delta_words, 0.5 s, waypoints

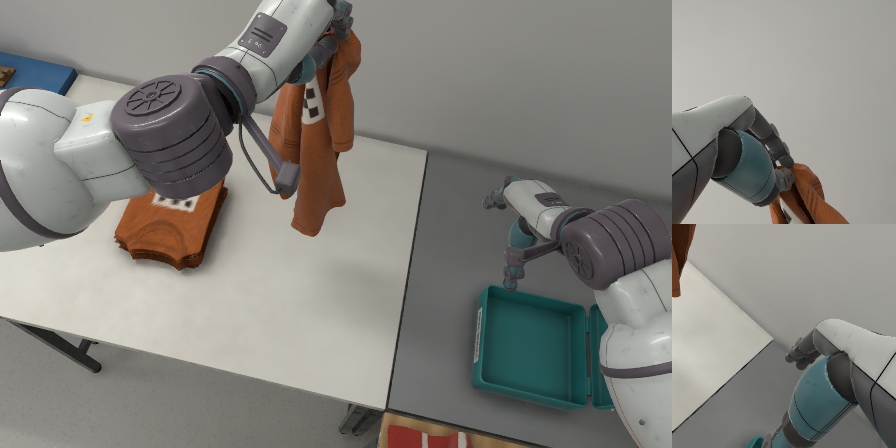R 316 697 359, 0 100 0, -3 0 100, 119, tips 21 -14 152, 30 130 154, 6 130 155. L 22 423 477, 37 67 65, -32 74 -58, 0, tips 22 -53 150, 30 -72 154, 6 -69 153. Base. Camera 986, 6 88 47, 100 -7 0

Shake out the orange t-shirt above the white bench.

R right 0 L left 8 up 21 near 9 tipaway 2 ccw 1 tipright 1 open 1t503483493i499516494m501505497
